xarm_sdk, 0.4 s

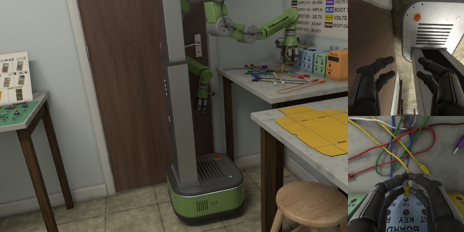R 553 -74 902, 0 0 -100, -1 100 0, 0, tips 19 -1 145, 18 9 146, -18 11 146, -18 -10 145. L 56 192 600, -25 0 -97, 0 -100 0, 50, tips 18 33 146, 18 -33 146, -18 -33 146, -18 33 146. Base. Camera -407 -1714 1305, 14 93 -35, 98 -19 -10
right.set_servo_cartesian([552.6, -73.9, 902.3, 179.9, 0.1, -179.6])
right.set_gripper_position(0)
right.move_thumb(18.5, -0.8, 145.4)
right.move_index(18.4, 8.8, 145.5)
right.move_middle(-18.4, 11.3, 145.7)
right.move_ring(-18.4, -9.9, 145.3)
left.set_servo_cartesian([56.1, 192.0, 599.8, -180.0, 14.4, 0.1])
left.set_gripper_position(337)
left.move_thumb(18.4, 33.1, 146.4)
left.move_index(18.4, -32.9, 146.4)
left.move_middle(-18.4, -32.9, 146.4)
left.move_ring(-18.4, 32.9, 146.4)
base.move(0.0, 0.0, 0.0)

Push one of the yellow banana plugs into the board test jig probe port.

right.set_servo_cartesian([552.0, -74.0, 904.8, 179.9, 0.1, -179.6])
right.move_thumb(18.6, 24.9, 127.2)
right.move_index(18.4, -29.8, 118.3)
right.move_middle(-18.4, -28.7, 118.2)
right.move_ring(-18.4, 28.8, 119.4)
left.set_servo_cartesian([55.9, 192.0, 599.8, -180.0, 14.4, 0.1])
left.set_gripper_position(339)
left.move_thumb(18.4, 32.9, 146.3)
left.move_index(18.4, -32.6, 147.0)
left.move_middle(-18.4, -32.6, 147.0)
left.move_ring(-18.4, 32.6, 147.0)
base.move(0.2, 0.0, 0.0)
